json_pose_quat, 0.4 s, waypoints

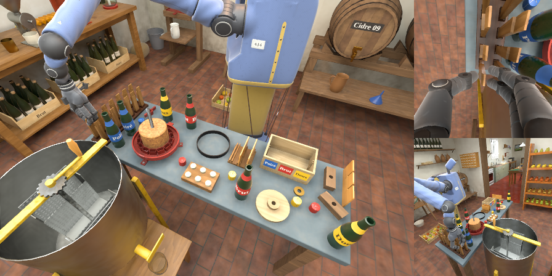R 604 -830 146, 1 3 -100, 27 96 4, 19, tips 0 -21 177, 15 20 178, -15 20 178. Base. Camera 1216 -144 824, -65 -10 -75, -17 99 1
{"arm": {"position": [0.604, -0.830, 0.146], "rotation": [0.004, 0.134, 0.991, 0.017], "gripper": 0.019, "thumb": [0.000, -0.021, 0.177], "index": [0.015, 0.020, 0.178], "middle": [-0.015, 0.020, 0.178]}, "base": [0.000, 0.000, 0.000]}

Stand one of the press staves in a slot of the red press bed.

{"arm": {"gripper": 0.002, "thumb": [0.000, -0.013, 0.177], "index": [0.015, 0.010, 0.178], "middle": [-0.015, 0.011, 0.178]}}
